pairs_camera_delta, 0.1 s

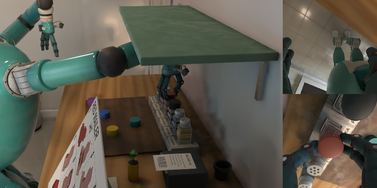R 115 3 1243, -2 92 40, -77 25 -59, 33, tips 0 -25 145, 12 24 146, -12 25 146. L -452 -216 1566, 0 92 40, 61 32 -73, 126, tips 0 75 145, 12 -74 147, -12 -74 147. Base. Camera 617, 0 -92 -40

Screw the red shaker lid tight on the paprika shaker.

R: position x=+0 y=+0 z=+0 rotation rx=-0.5 ry=+25.3 rz=+10.9 grip=-15 thumb thumb_x=+0 thumb_y=+32 thumb_z=-15 index index_x=+0 index_y=-26 index_z=-10 middle middle_x=+0 middle_y=-26 middle_z=-10 | L: position x=+0 y=+0 z=+0 | base forward=+0 left=+0 turn_left=+0.0
